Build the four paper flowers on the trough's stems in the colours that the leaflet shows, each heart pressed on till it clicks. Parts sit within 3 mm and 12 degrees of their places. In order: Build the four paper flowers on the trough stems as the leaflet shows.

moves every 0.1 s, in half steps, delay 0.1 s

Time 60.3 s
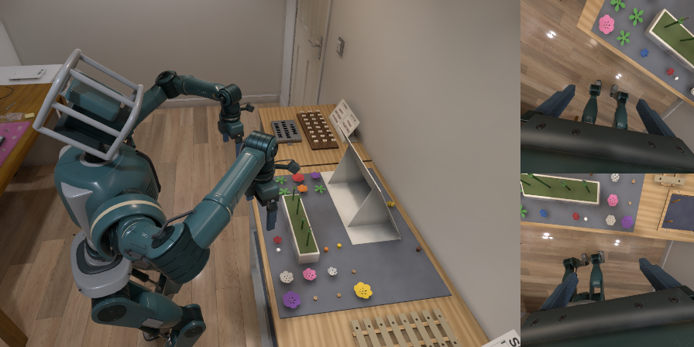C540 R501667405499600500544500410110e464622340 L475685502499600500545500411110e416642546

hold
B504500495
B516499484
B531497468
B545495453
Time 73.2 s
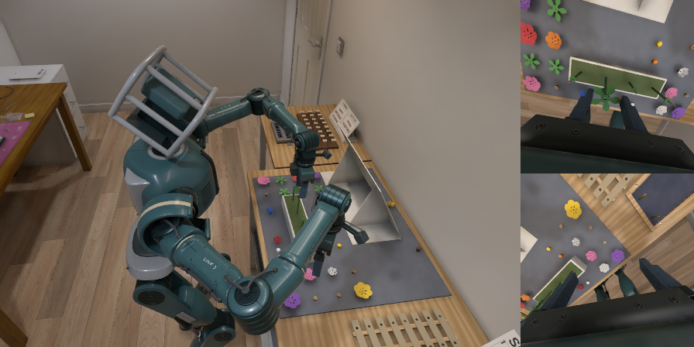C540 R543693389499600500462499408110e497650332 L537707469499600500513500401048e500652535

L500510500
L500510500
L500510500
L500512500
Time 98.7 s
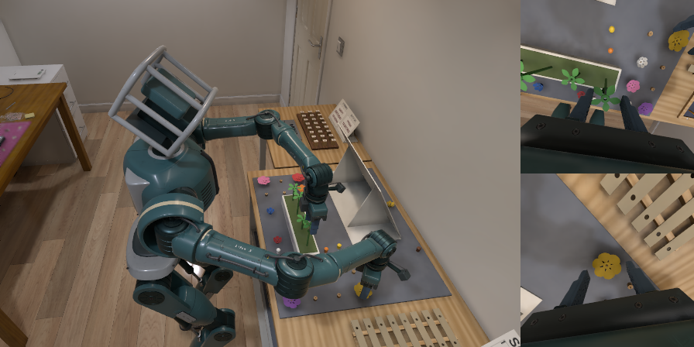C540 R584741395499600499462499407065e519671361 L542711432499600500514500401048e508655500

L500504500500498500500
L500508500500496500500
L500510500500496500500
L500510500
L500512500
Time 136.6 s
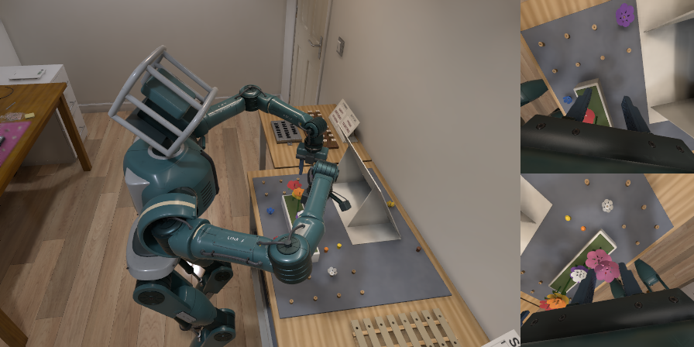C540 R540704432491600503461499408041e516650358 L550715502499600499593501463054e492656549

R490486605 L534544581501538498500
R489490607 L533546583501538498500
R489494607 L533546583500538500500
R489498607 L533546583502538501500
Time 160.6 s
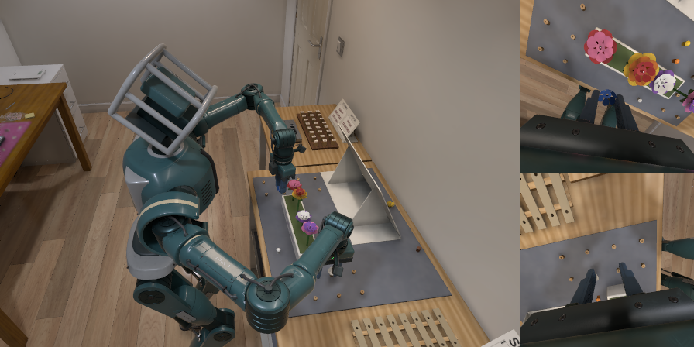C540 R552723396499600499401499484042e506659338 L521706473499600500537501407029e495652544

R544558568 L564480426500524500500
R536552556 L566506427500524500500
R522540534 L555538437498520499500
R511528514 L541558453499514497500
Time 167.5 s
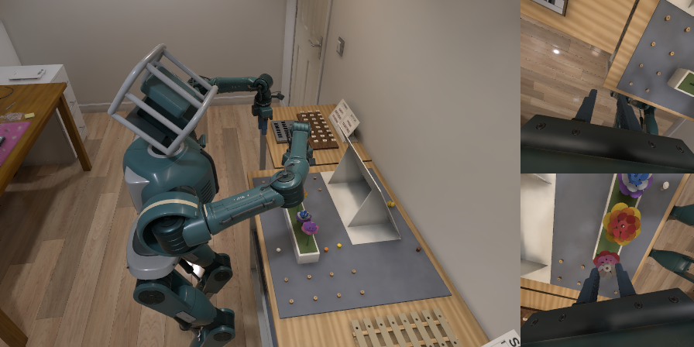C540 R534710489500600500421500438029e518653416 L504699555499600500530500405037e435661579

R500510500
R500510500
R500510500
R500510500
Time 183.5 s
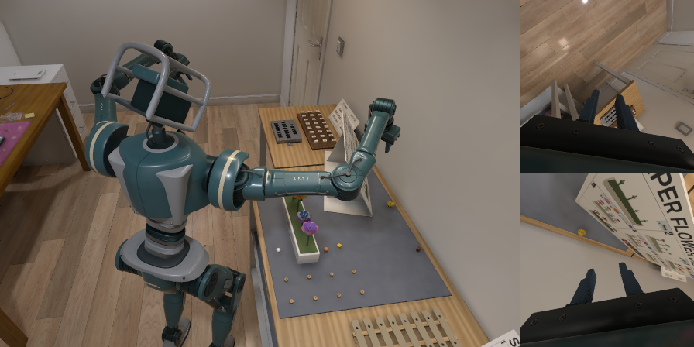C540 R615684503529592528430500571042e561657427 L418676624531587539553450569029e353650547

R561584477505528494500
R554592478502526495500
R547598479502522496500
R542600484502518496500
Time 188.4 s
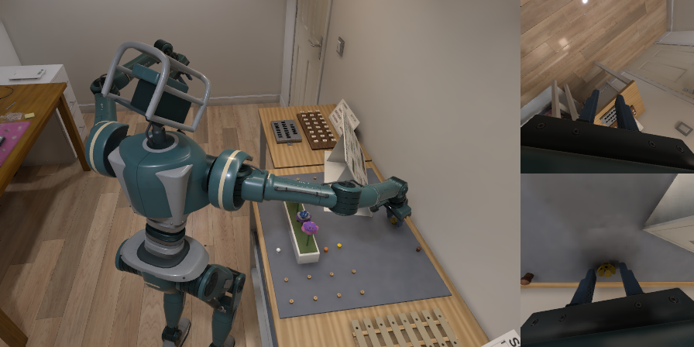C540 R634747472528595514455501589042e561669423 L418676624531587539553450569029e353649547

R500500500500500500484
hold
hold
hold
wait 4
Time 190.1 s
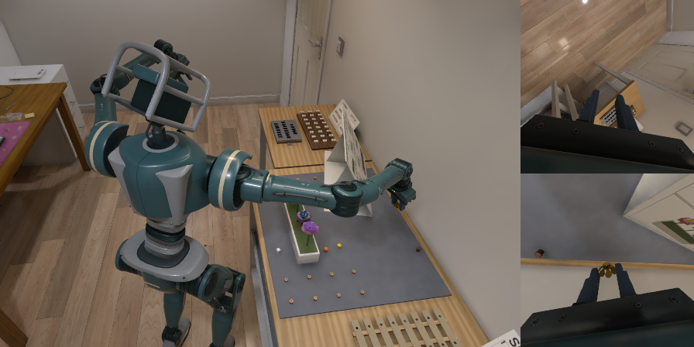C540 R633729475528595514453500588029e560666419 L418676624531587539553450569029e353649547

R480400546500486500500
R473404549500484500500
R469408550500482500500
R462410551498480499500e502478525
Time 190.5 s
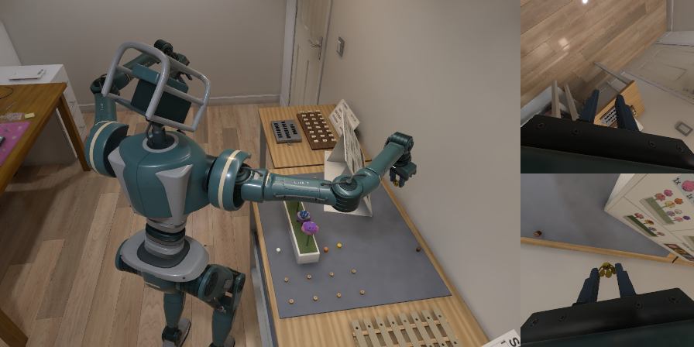C540 R629708484527595517445500584029e561663422 L418676624530587539553450569029e353649547

R455414552498478499500e500476524
R446420552500476500500e501476522
R438426551500476500500
R430432549500474500500
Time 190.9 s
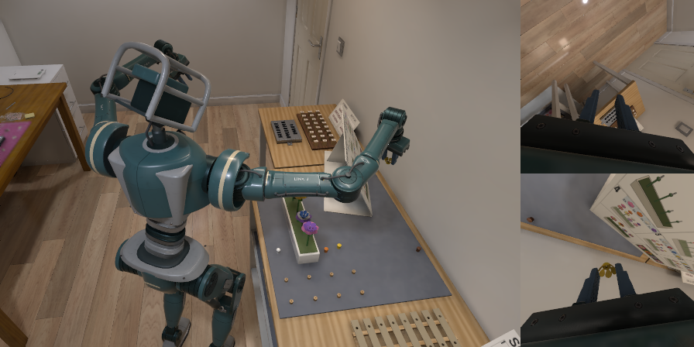C540 R620690495524595521433501574029e561658427 L417677624530587539553451569029e353650547

R422440546499472502500
R413452542499470502500
R406464539500470500500
R403476531500470500500
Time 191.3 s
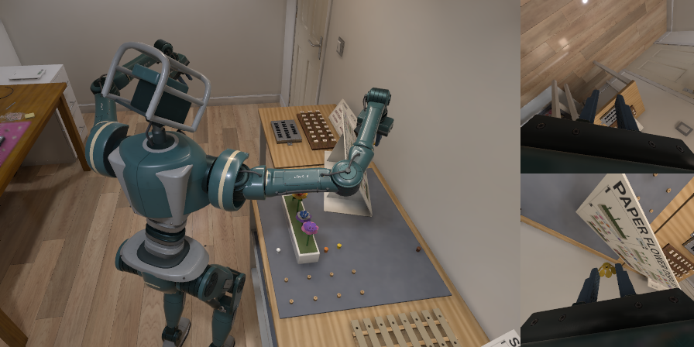C540 R601676506519595525418501557029e561655430 L418676624531587539553450569029e353650547

R405486525501472503500
R426496517501480503500
R451500511499488502500
R476502505
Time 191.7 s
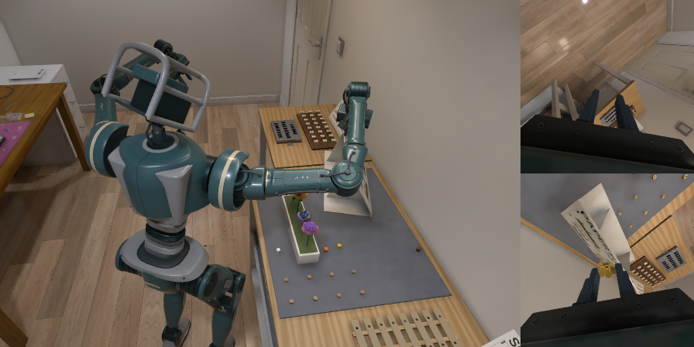C540 R584674511514595529409501542029e561655429 L418676624531587539553450569029e353650547

hold
hold
hold
hold
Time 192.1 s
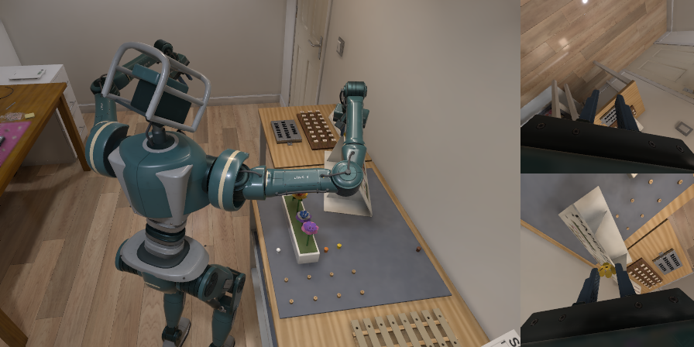C540 R582674511513595528409500541029e561655430 L418676624531587539553450569029e353650547

hold
B500500496
B500500488
B500500477
B500500467
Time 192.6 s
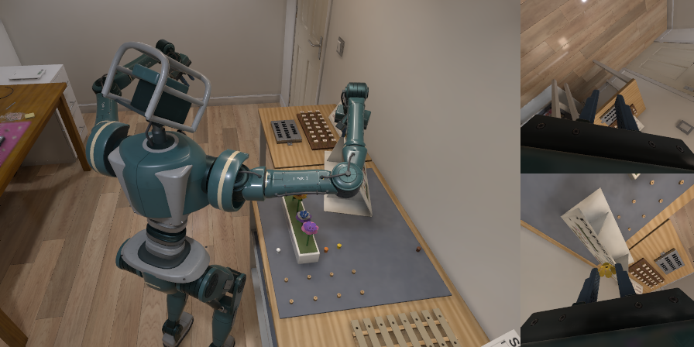C540 R584674508514595528410500543029e561655428 L421677624531587538554450568029e354650548

B500500459
B500500451
B500500443
B500500436
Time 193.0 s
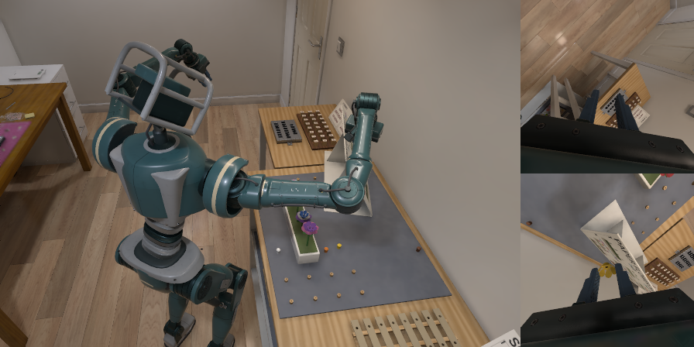C540 R590674491517595526415500552029e558655412 L441677623535587535561450562029e367650556

B500500430
B500500425
B500500421
B501500418
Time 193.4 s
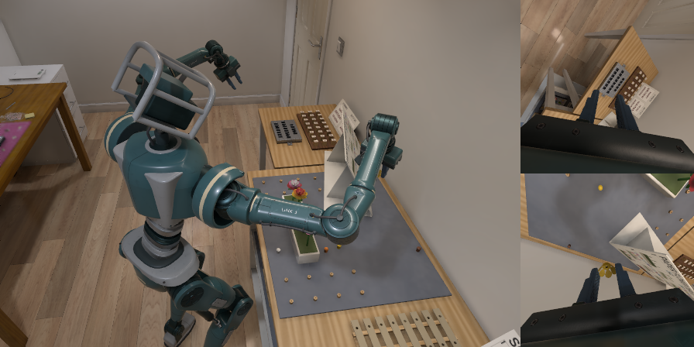C540 R596674457522595523427500568029e549655387 L476677617541587527572451548029e391650565

B501500416
B500500415
B500499415
B500499417
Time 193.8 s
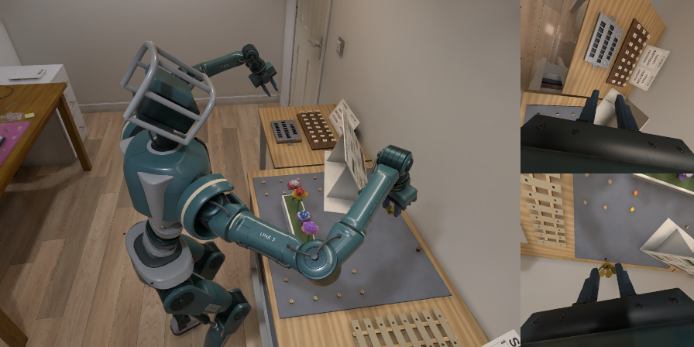C540 R594674416526595517446500584029e532655359 L517677600547587516582451529029e421650571

B500500420
B500500424
B500500428
B500500433
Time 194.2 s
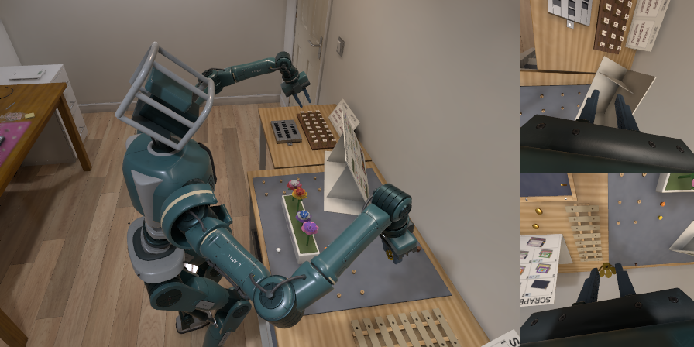C540 R583674377530595510467500594029e510655336 L551677574549587505586451509029e451650568

B500500440
B500500448
B500500456
B500500464
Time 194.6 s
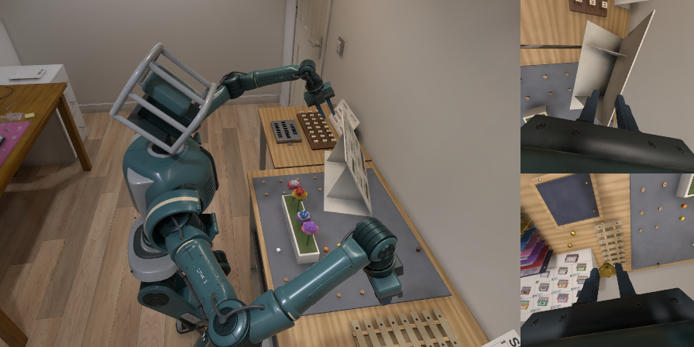C540 R567674348531595504486500599029e489655323 L574676548549587495587451492029e473650562

B500500473
B500500483
B500500492
hold
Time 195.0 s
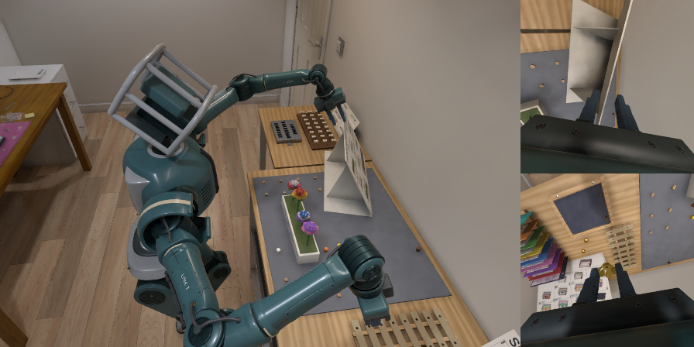C540 R560674338531595502493500600029e479655318 L581676537549587492586451486029e483650557

hold
R499490502
R499484508
R495492531
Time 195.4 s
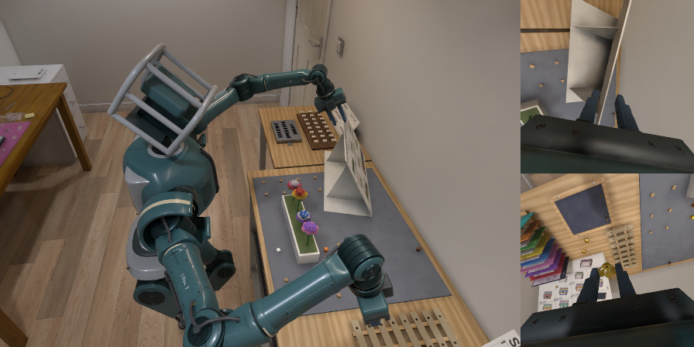C540 R560673339531595502493500600029e479655318 L581676537549587492586450486029e483650557

R490508557
R485522583500498500500
R483530597
R482534604500498500500
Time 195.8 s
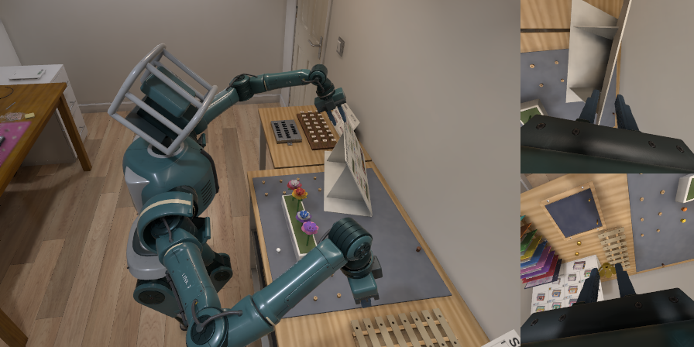C540 R558675352531595502492500600029e480655319 L581676537549587492586450486029e483650557

R482534604500498500500
R482536604
R480536603e534488522
R480536603502498501500
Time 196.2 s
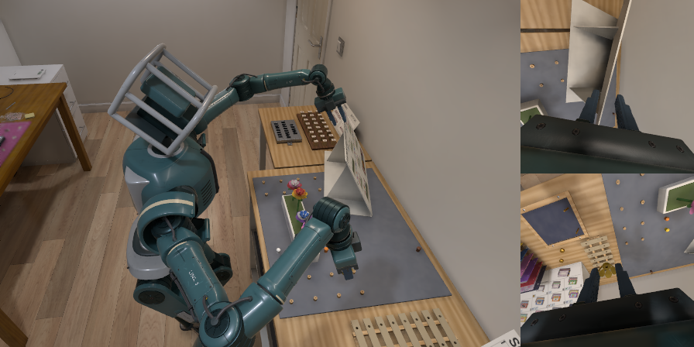C540 R554682373532595502491501600029e485655322 L581676537549587492586450486029e483650557

R481536601
R481538601500496500500
R483538602
R483538602
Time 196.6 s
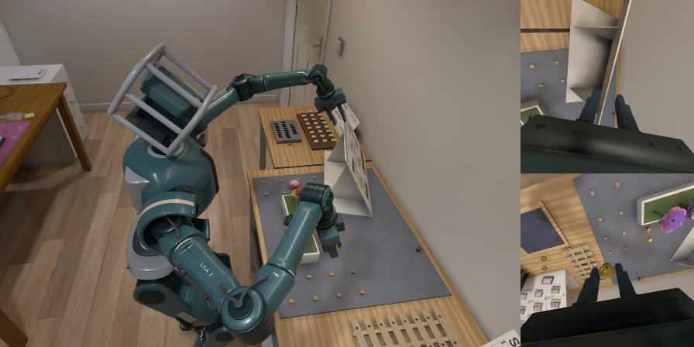C540 R550690395532595503489501599029e494653328 L581676537549587492586450486029e483650557

R481538601502498501500e555492558
R481540601
R481538601
R483540597500498500500
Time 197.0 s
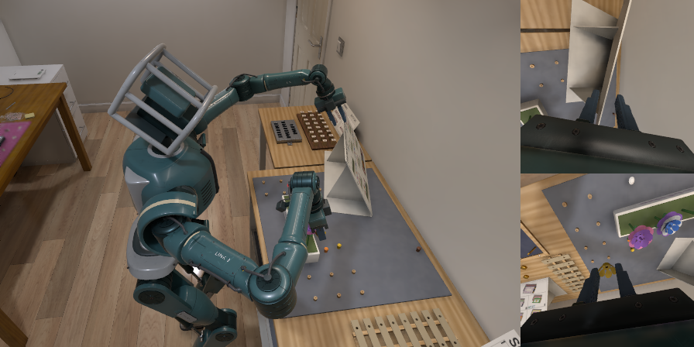C540 R546698416532595503489500599029e506652340 L581676537549587492586450486029e483650557

R484540589
R488534565
R493524541
R496516518501498498500
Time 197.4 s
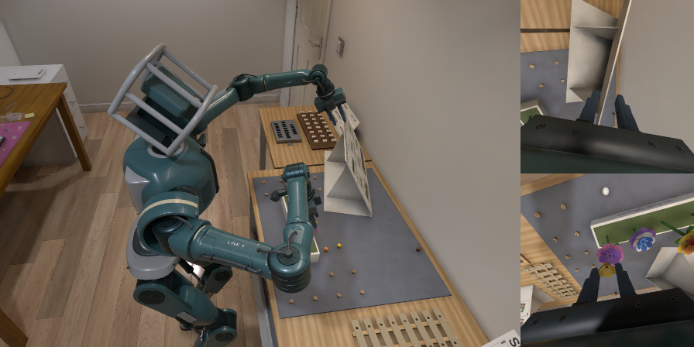C540 R543705431531595503488501599029e516654355 L581677537549587492586450486029e483650557

R499510506
R500506500
R501502498502500501500
hold
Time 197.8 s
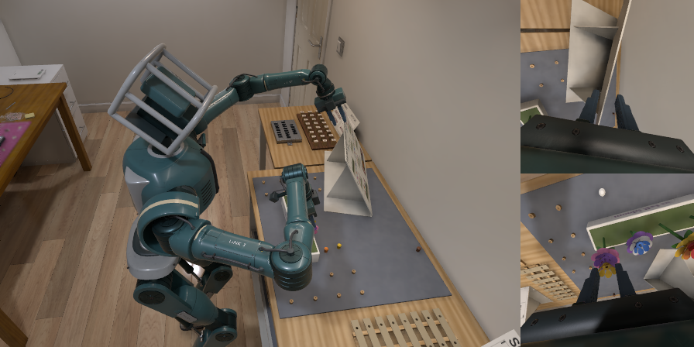C540 R543708434532595504487501599029e517655357 L581676537549587492586450486029e483650557

R500500500
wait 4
R498500499
hold
R499500497
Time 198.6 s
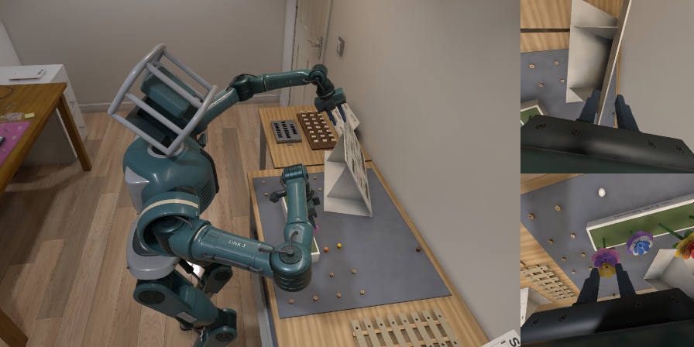C540 R543708434532595504487500599029e517655357 L581676537549587492586450486029e483650557

hold
R500500500
hold
R500504500
R501508498
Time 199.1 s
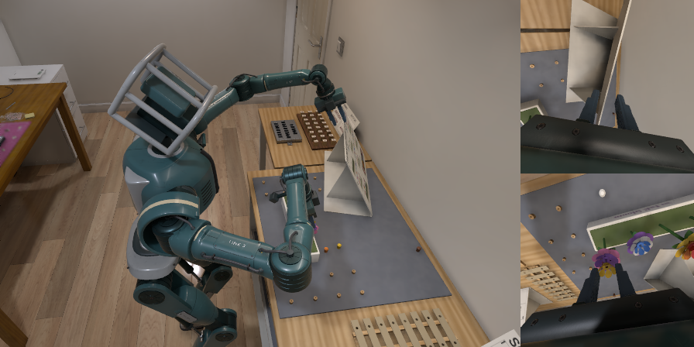C540 R543708434532595504487500599029e517655356 L581676537549587492586450486029e483650557

R501512498
R502512501
R500510500
R500510500
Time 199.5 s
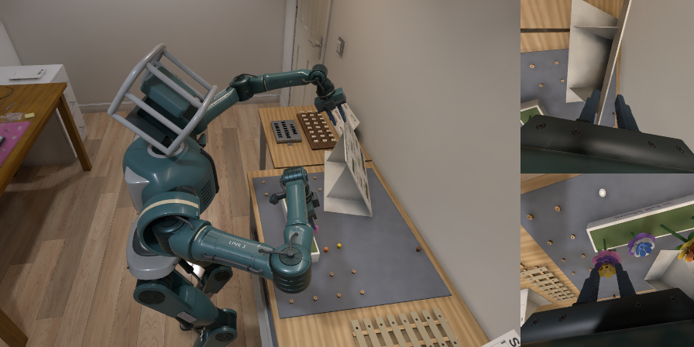C540 R543710434532595504487500599029e517656356 L581676537549587492586450486029e483650557

R500506500
hold
hold
R500500500500500500508 L510516498
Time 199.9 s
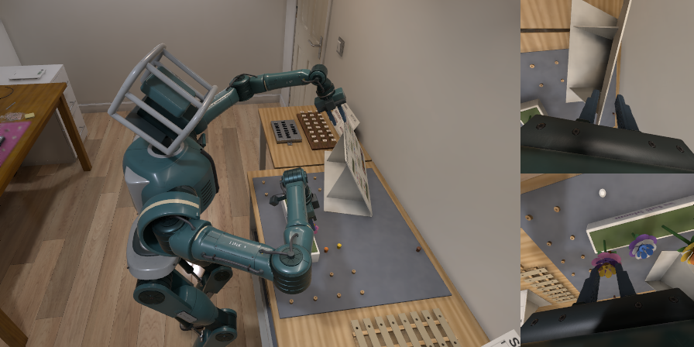C540 R543711434532595504487500599029e517657356 L581676537549587492586450486029e483650557

L521534496500500500494
L533554495
L535560496500500500489
L531556494
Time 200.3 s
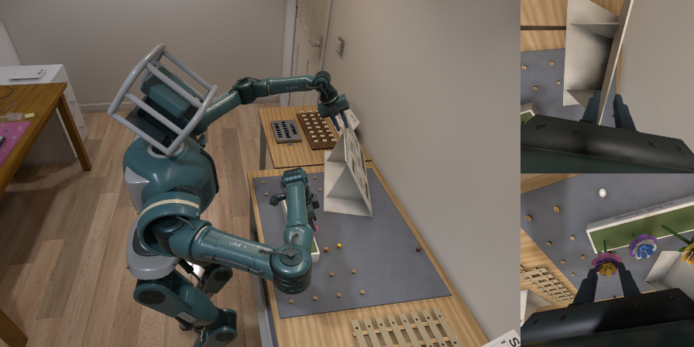C540 R543711433532595504487500599037e517657356 L586684536549587492586451486019e486652555

L526546496500500500496
L519530497
L509518500
L503506499
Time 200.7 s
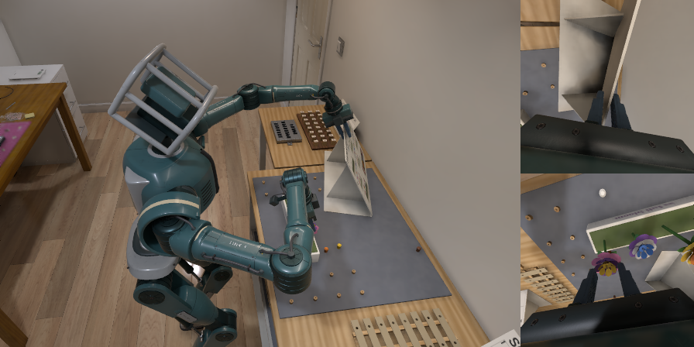C540 R543711433532595504487500599037e517657356 L590692535548587491586451486014e490656552

hold
hold
L500500500500500500486
hold
hold
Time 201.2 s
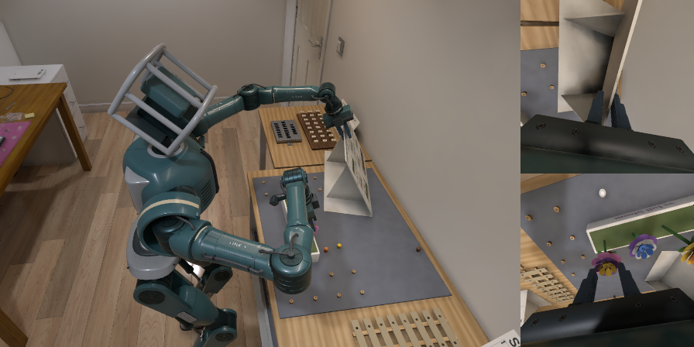C540 R543711433532595504487500599037e517657356 L591693535549587491586451486011e490657551

hold
hold
hold
R500488500 L500494500
R500476500500498500500 L500490500
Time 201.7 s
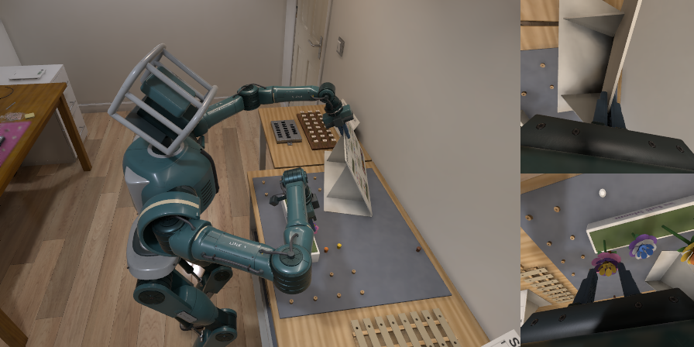C540 R543711433532595504487500599037e517657356 L591693535549587491586451486002e490657551

R502474501500492500500 L501484492500498500500
R504482500497482501490 L504482477501494498500
R506486501499472502500e493488490 L505486460501490498500
R508488501499466502500e492494483 L506490448499486497500
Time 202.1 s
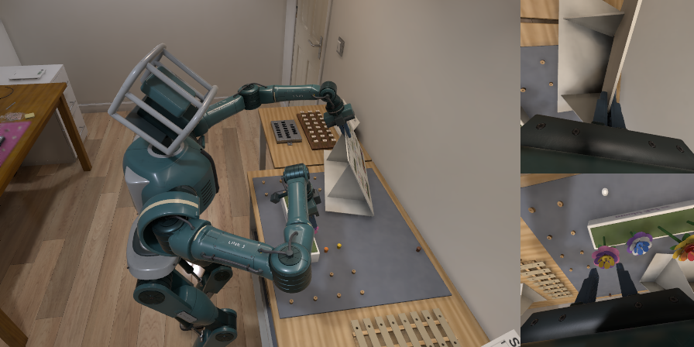C540 R543707434531595506481500598033e517655356 L591691533548587493586451488002e491655550

R510490502500464500500e493500486 L507492442499484497500
R510492502499462502500 L507496435499484497500
R510492502499462502500 L507500431498484499500
R510494502499462502500 L507500431498484499500
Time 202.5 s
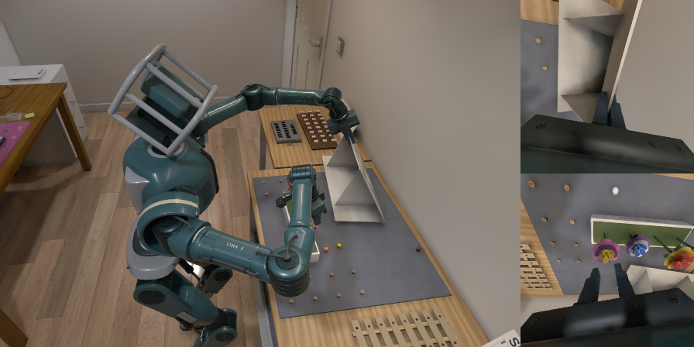C540 R545704434527595514453500588027e515654353 L592690520550587499587450499002e494653546

R510494502499462502500 L506500433500484500500
R508494501499462502500 L506500439501484498500
R508496501499462502500 L506502448501486498500
R510498502499462502500 L505504459499490497500
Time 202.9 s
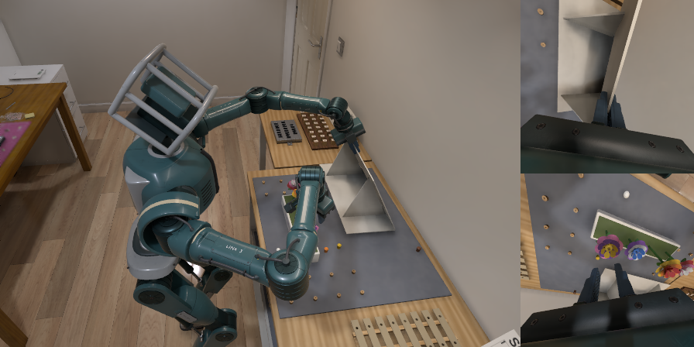C540 R547703435522596519434500575027e515656352 L593691508549587505587451509002e499652537

R510498502500462500500 L503506475
R509498504500462500500 L500508489500498500500
R509498504497462501500 L500508496500498500500
R510500502497462501500 L501506498
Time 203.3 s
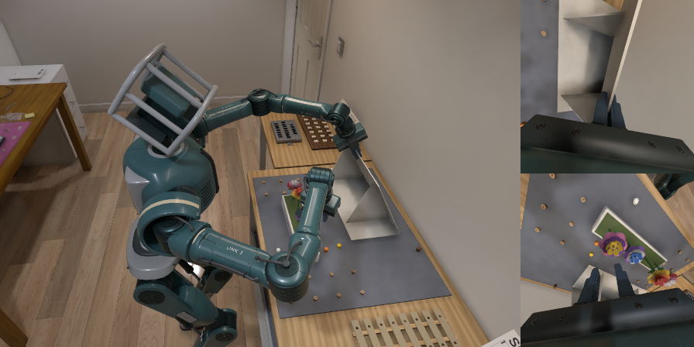C540 R550703435514596524414500551027e515657352 L594693502549587507586451513002e501652533

R508502501497462501500 L500504500
R508502501498462499500
R507504503498462499500
R510506502498462499500e507500514
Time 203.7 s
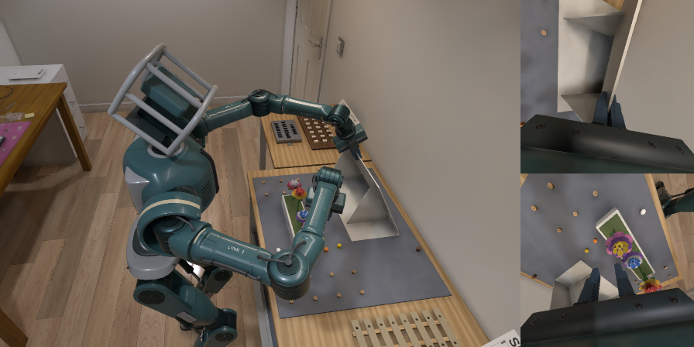C540 R551703436507597525403500525027e516658354 L594693501549587507586450514002e501652533

R510506502497462501500
R510506502497462501500
R510510502498462499500
R509510504498462499500 L500500500
